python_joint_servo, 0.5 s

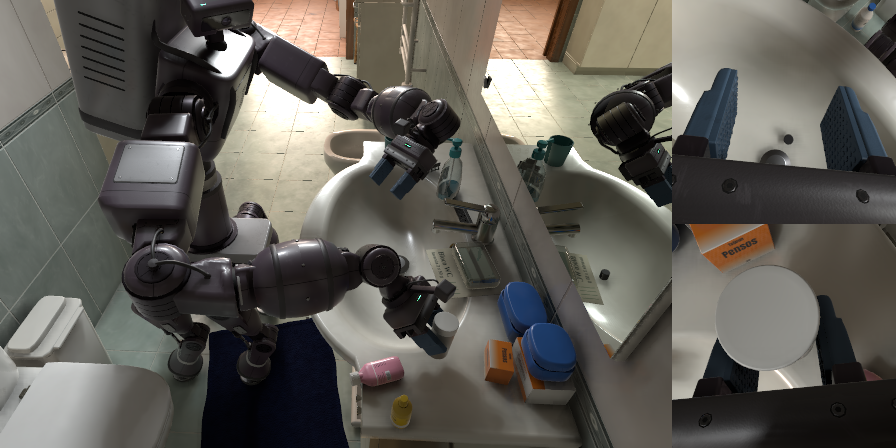R joints 21 78 -5 101 -144 56 57, 672 -589 914, 67 -35 -66, -44 -90 3, 39. L joints 96 -3 -35 50 97 -95 104, 587 -282 1022, -61 -50 -62, -60 80 -6, 60. Torso joints 160. Camera 517 -1034 1557, -4 75 -65, 100 5 -1
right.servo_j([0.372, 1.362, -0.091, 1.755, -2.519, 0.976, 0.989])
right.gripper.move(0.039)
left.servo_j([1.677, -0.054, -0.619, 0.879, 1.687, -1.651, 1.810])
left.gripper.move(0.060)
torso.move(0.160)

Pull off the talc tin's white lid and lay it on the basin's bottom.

right.servo_j([0.248, 1.448, -0.066, 2.062, -2.420, 0.889, 0.888])
right.gripper.move(0.029)
left.servo_j([1.675, -0.054, -0.619, 0.878, 1.686, -1.650, 1.808])
